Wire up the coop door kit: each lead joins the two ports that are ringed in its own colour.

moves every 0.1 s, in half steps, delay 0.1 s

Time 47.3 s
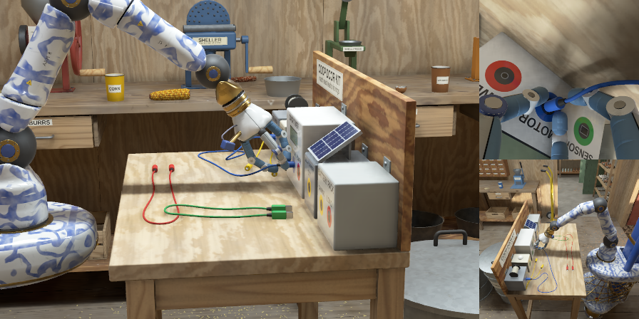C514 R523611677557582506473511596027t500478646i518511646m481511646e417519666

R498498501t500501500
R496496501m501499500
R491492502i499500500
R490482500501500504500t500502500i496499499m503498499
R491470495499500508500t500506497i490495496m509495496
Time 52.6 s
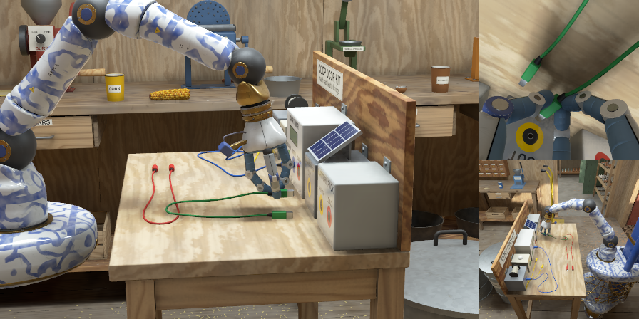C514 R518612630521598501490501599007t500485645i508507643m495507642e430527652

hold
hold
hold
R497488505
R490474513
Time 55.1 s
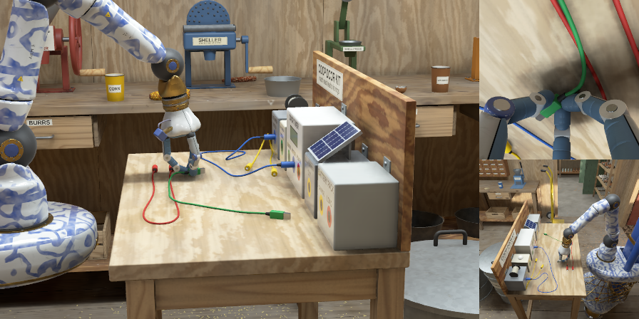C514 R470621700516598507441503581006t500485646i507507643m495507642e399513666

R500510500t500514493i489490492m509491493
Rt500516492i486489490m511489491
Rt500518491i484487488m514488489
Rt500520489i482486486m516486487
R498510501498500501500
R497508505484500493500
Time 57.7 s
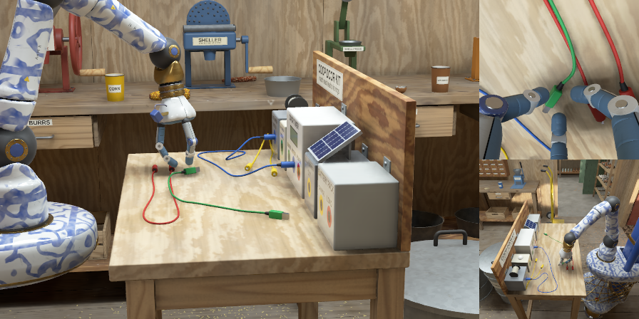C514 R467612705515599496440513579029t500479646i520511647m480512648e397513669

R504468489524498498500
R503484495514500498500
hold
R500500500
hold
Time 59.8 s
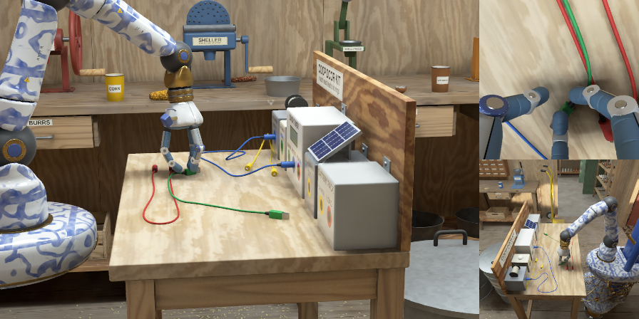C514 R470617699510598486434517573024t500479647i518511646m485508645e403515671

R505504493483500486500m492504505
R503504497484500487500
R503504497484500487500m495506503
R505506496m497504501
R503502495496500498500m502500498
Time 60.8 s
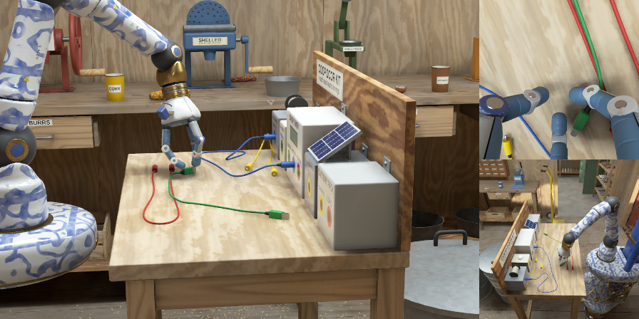C514 R471613698520596481436528571027t500479647i518511646m481511647e399514671

R494480521532496504500
R495486522532498504500
R495490519531498503500
R497494515525498502500
R498496507517500502500
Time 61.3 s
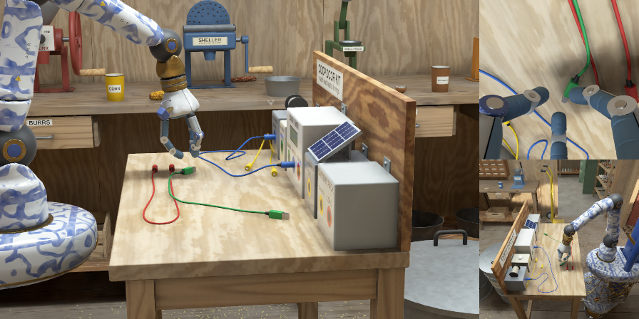C514 R470609704517598509433505574026t500479647i518511646m482510647e394512665

R500500503508500501500
R500500500
hold
hold
R503490495500510500500
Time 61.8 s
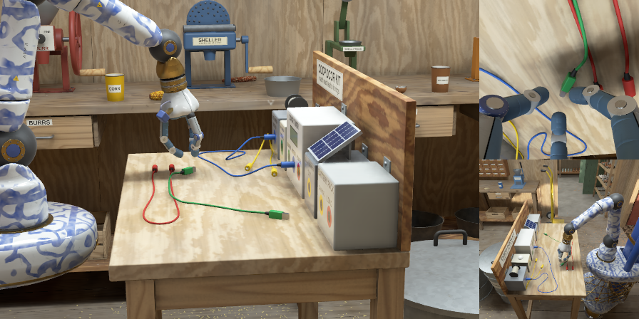C514 R470609705517598512433502575026t500479647i518511646m482510647e394512665

R508480485500522500500
R524474460500536500500
R540474436501550502500
R549478418500556500500
R554484411500556500500
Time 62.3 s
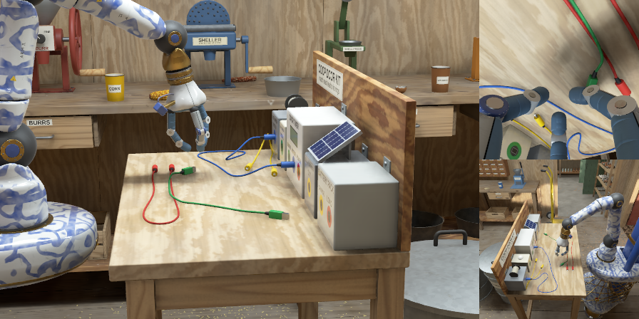C514 R478603691520598506466501594026t500479647i518511646m482510647e394512663

R556488407500552500500
R557494406497550500500
R557496406497546500500
R558498407499542498500
R556500407499540498500
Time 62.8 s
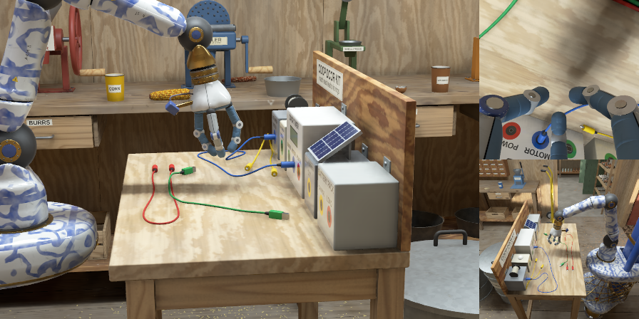C514 R494601665520598496512502599026t500479647i518511646m482510647e404514663

R556502407499538498500
R557504406499534498500
R557508406499528498500e561526496
R556512407499518498500
R554514411499508498500
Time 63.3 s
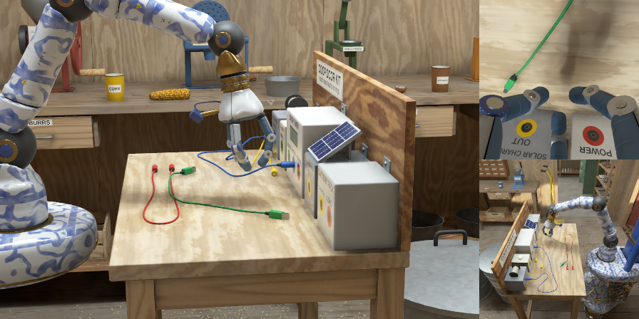C514 R509603639518598490540502592026t500479647i518511646m482510647e421521660

R549518418
R540522433
R527522457
R513520479
R505512493
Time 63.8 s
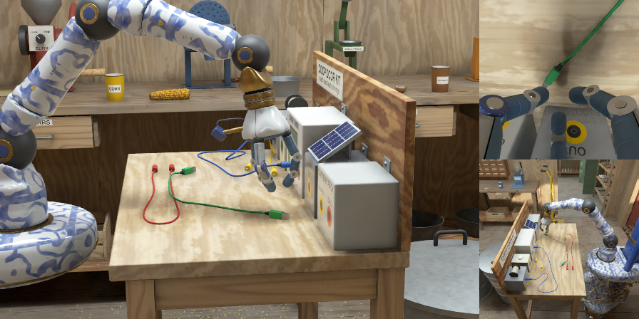C514 R519608623518598490541502591026t500479647i518511646m482510647e432529654

hold
hold
R500498500
R499500498t500499500i501501500m499501500
R497512497
R495526494
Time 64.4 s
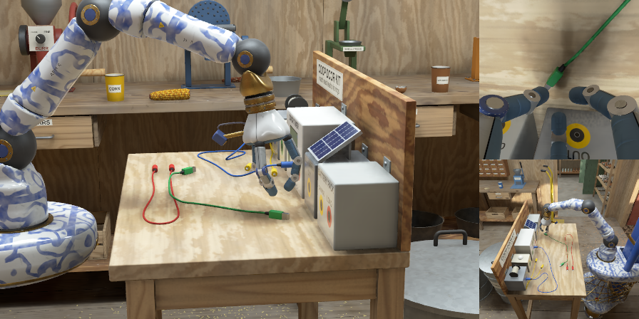C514 R519610623518598490540502591028t500478647i519511646m481511647e432529654

R494544492
R495552494
R497542497
R499526498
R497512500
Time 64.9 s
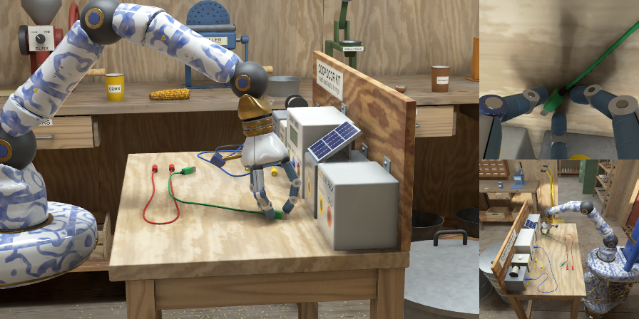C514 R517620622518598490540502591027t500478647i517511645m481511647e434530653

R500508497i502500502
Rt500501500i502500502m501499500
R502508496t500506498i497497500m508495497
Rt500514494i489492494m517490491
Rt500520490i481488488m525486484
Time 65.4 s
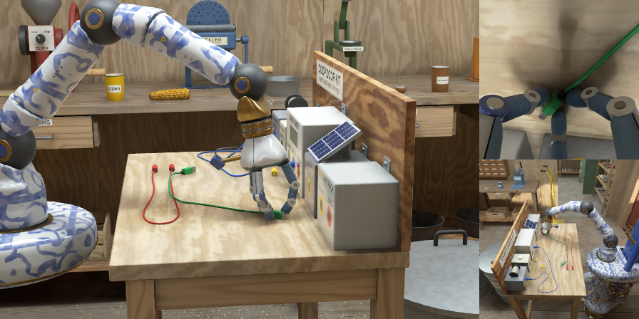C514 R517621622518598490540501591020t500481646i513509644m484509646e435530653

Ri483489489m520489487
Rt500514493i486490491m514490490
Rt500516492i486490490m513489490
R501504502t500517492i485489490
hold
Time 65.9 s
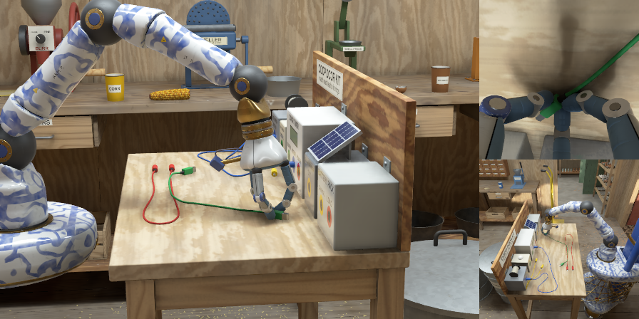C514 R517621621518598490541502591007t500485644i508507642m495507641e435531653

R501506502
R501508502t500517491m514488489
hold
R501510502
hold
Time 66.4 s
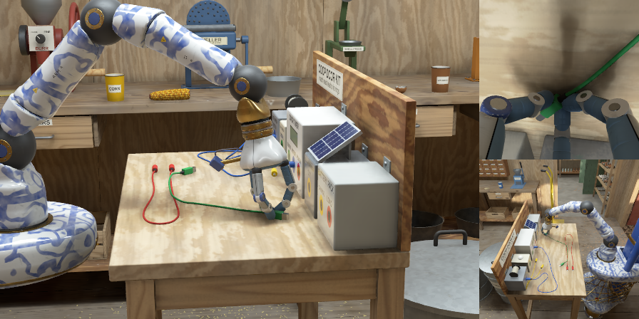C514 R517621621518598489541502591007t500485644i508507642m495507641e435531653

R501508502
R501502502
R501494502
R501480502
R500464500t500515493i487490492m511489492
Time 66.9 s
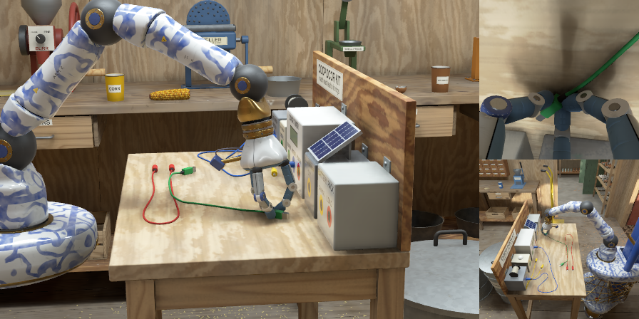C514 R518620622518598490540502591007t500485644i508507642m495507641e434530653

R499460498t500512495i491493495m507492495
R500464500
R500474500t500513494i490492493m508491494
R500484500
hold
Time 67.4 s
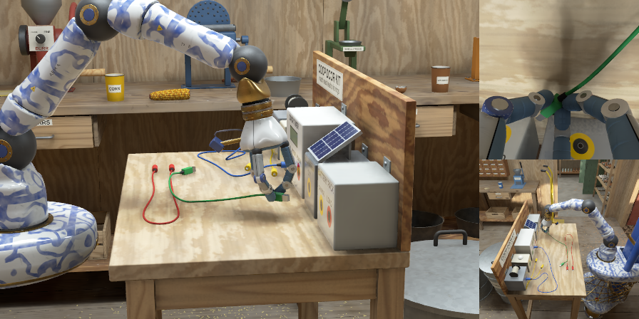C514 R517612621518598490540502591007t500485645i509507643m495507642e432528653

hold
hold
R487494503
R471490509501498502500
R452488527503484503500
R437488547501466504500
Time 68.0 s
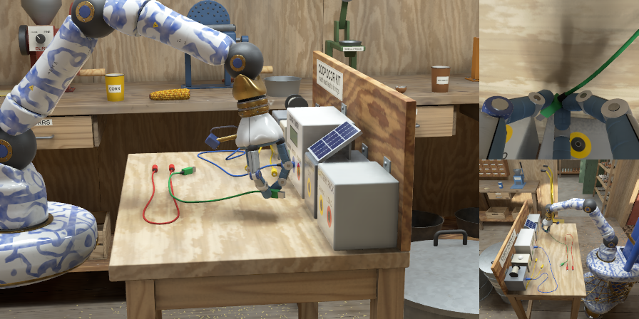C514 R513610623518598491538501592007t500485645i508507643m495507642e426524654

R429492562499454506500t500514493i488491493m510490493
R431498570499450506500t500516492i486490491m512489491
R438502575500450503500t500518490i484488488m514488488
R440504578500452503500t500520489i482487487m516487487
R443508581500456503500
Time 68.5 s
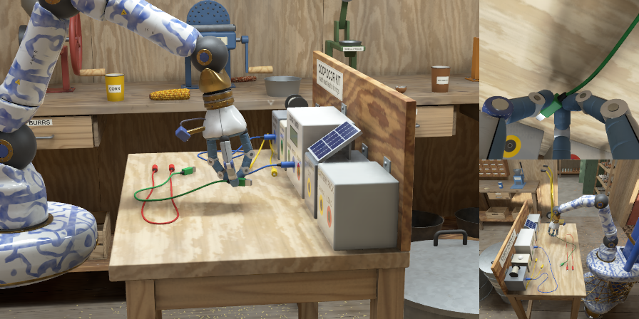C514 R496609639518598497500503600007t500485645i508507643m495507642e411516656

R447512583500464503500
R448514585501478502500
R451518585501490502500
R459522579501496502500t500518491i485489489m513488489
R468526571t500520489i483488487m516487487
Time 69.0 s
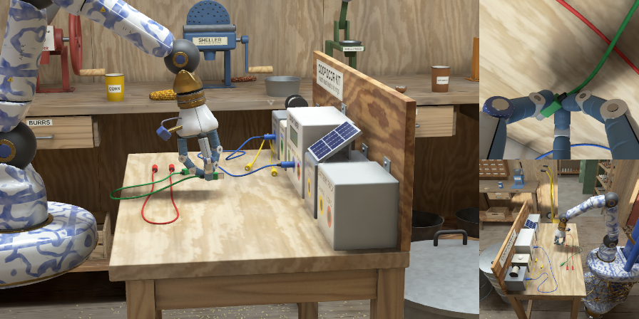C514 R480613665517598502472503596007t500485645i508507643m495507642e398512660

R479530556
R489528540t500514493i489491493m510490493
R498524523m509490493
R503516510
R504508502
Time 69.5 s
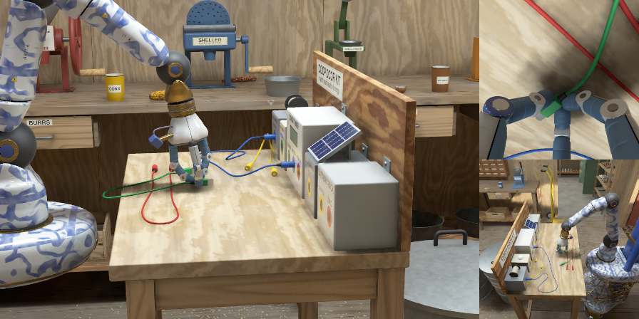C514 R476620676517599502472503596007t500485646i508507644m495507643e400513662

hold
Rt500515493i488490492m511490492
Rt500514493i489491492m510490493
Rt500515493i488490492m511490492
Rt500510495i493493495m505493496
Rt500501499i502499500m495499501
Rt500494501i509503503m487504504
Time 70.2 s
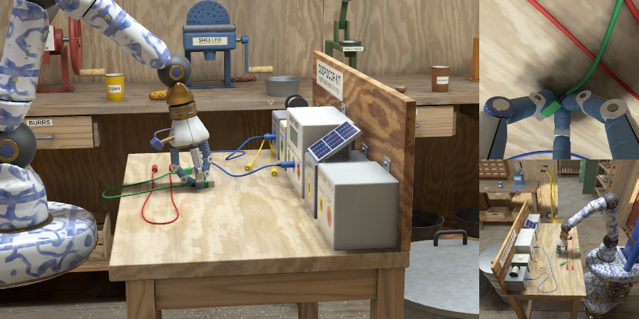C514 R477621677517599502472503596007t500485646i508507644m495507643e401513662

Rt500493501i511503503m486504504
Rt500493501i511503503m486504503
Rt500495501i511504503m494502501
Ri511504503m498500500
R500500500i511504504m501499500
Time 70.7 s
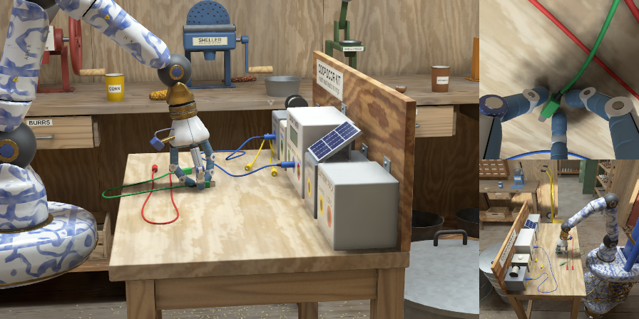C514 R477621677517599502472503596025t500478647i514509644m480511647e401513662

R498494501i511504504
R496486501t500501500i507503503
R486482499500506500500t500505498i496499499m506497498
R474480500500514500500t500510496i486493494m511494495
R461474506500526497500t500501500i496499499m500501500
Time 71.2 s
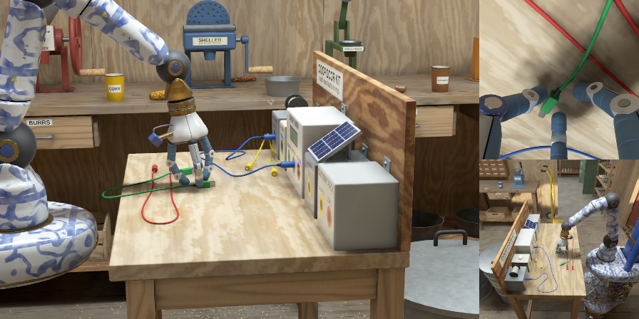C514 R476618677517599502474503596030t500478647i522512647m482510647e398512662

R457468515500540497500m497502501
R469468523500546500500
R487472529500548500500
R502476534500552500500
R511478538502554499500
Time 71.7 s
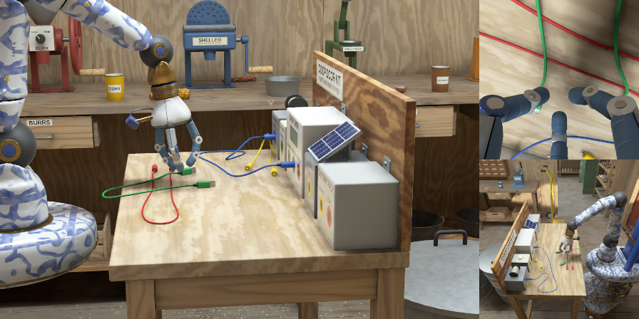C514 R467609682518598494515503599025t500479647i518511646m483510646e389511662

R523482543502554499500
R528484547500556500500
R538486549499560498500
R546490553500562497500
R553492555500562497500
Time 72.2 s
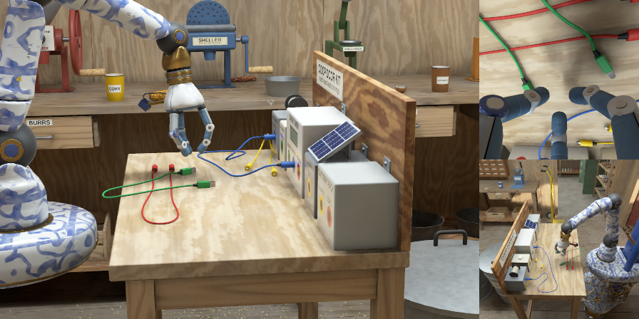C514 R474605693514598485560503580025t500479647i518511646m483510646e399513667

R557494554499562498500
R565498553499562498500e574544561
R569502552497562497500e574554564
R571508551497562497500
R572512547500560497500
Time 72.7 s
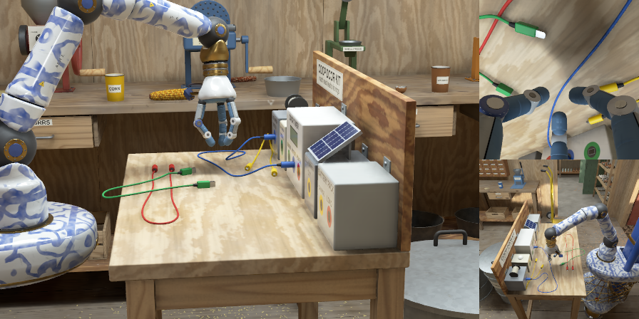C514 R490604708504597478595503532025t500479647i518511646m483510646e420524681

R568516538500552497500
R557518525499542498500
R540516514499528498500
R525512505500516497500
R511504501
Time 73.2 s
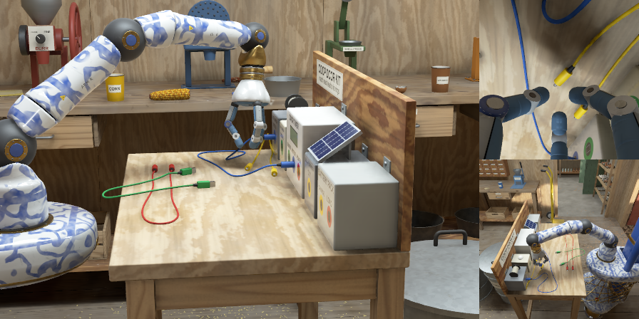C514 R507608717494597476599502486025t500479647i518511646m483510646e439546693

hold
hold
R499498498500500500500
hold
R500502500t500498500i501501500m498501500
R498514501
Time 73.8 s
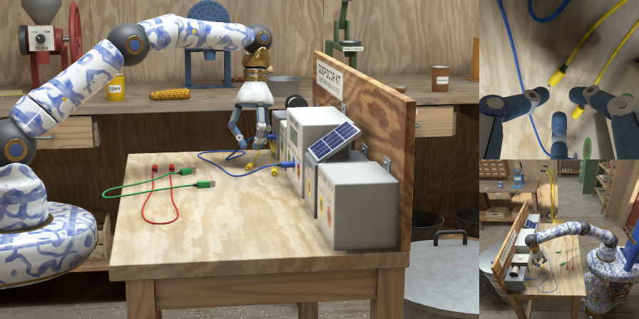C514 R508608717494597477599502484026t500479647i518511646m483510646e440546693

R496528501t500499500
R493542501i501500500
R493552501
R497544500
R500526500
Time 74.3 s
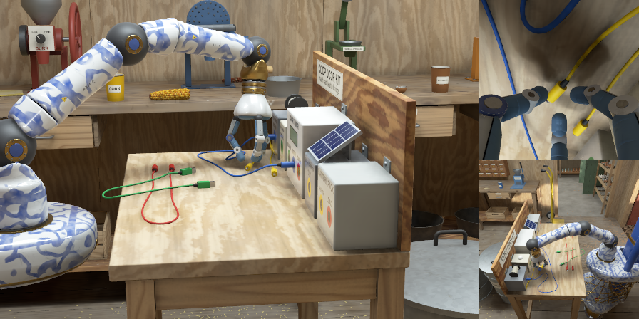C514 R506619717494597476599502484029t500478647i519511646m481511646e439546694

R500512500
Ri503501502
R499508498t500503500i501500503m503498501
Rt500508497i496497499m509495496
Rt500516493i486491493m519489490
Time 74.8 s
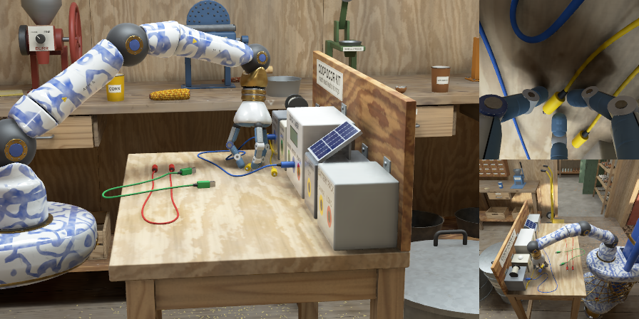C514 R506620717495597477599502484024t500479647i515510644m482511647e439546694

Rt500522489i479487487m525485483
R502506499t500518491m519488488
R502506499
Rm513488490
R502508499t500518491
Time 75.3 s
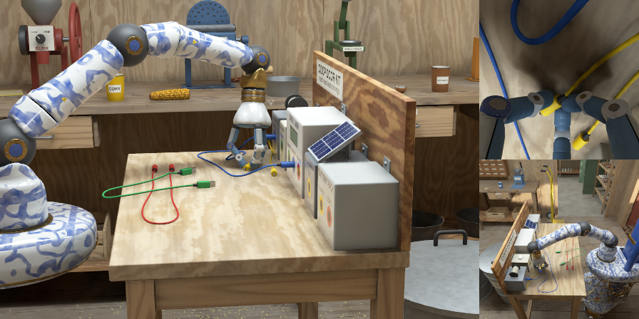C514 R506621717494597477599502484007t500485644i507507642m495508642e439546694

R502510499
hold
R503512497
hold
R504508499
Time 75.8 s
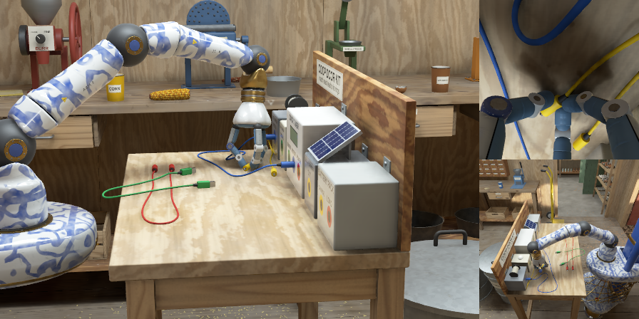C514 R506621717494597477599502484007t500486644i507508642m495508642e439546694

R504502499
R503490497
R502474499
R500462500t500516492i487489491m511489491
R500460500t500512495i491491495m507491495
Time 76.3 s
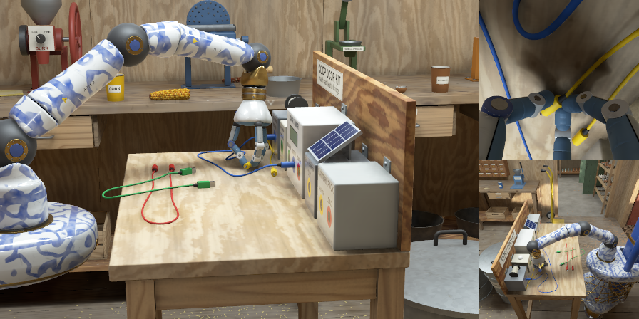C514 R506617717494597477599502484007t500485644i507508642m495508642e439546693

R500468500
R500480500t500513494i491491494m507491494
R500490500i490491493m508490494
hold
hold
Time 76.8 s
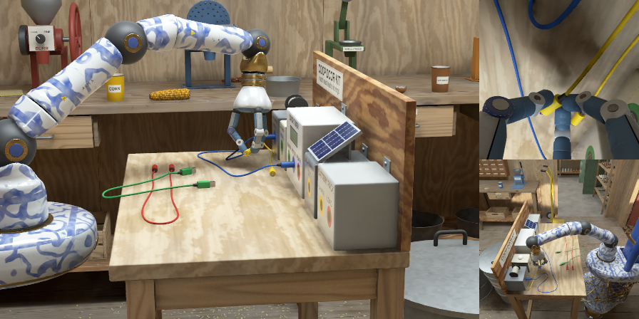C514 R507611717495597477599502484007t500485645i508508643m495508643e439545693

hold
hold
R499488496500492500500
R500478487497480500500
R502468465496464501500
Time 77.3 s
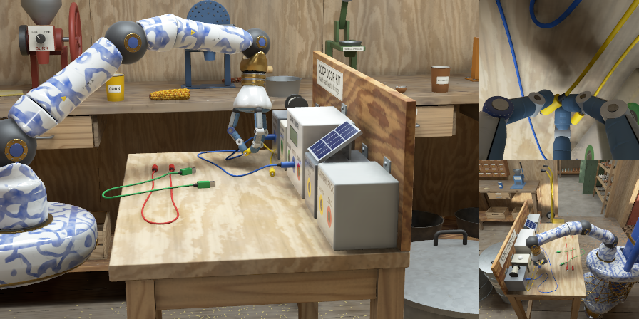C514 R507611717495597476599502487007t500485646i508508643m495508643e438544693

R504464442496452501500
R505468421496444501500t500515493i488490492m510490492
R506476410493440501500t500517491i486489490m512488490
R508482403494440499500t500519490i484487488m514487488
R508486397494440499500t500520489i482486486m516486487
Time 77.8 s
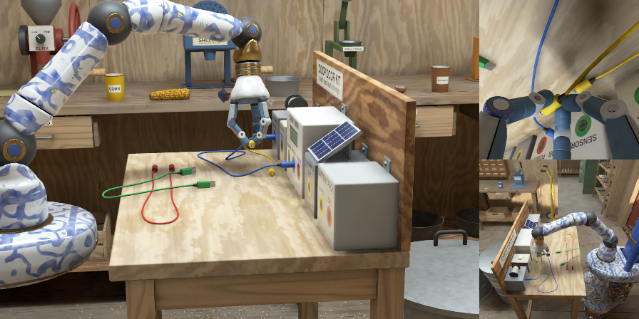C514 R508603700507596473594503533007t500485646i507508643m495508643e431532683

R508490394493440498500
R510494393493440498500
R511498395494442499500
R511502400496444498500
R511504407495448497500
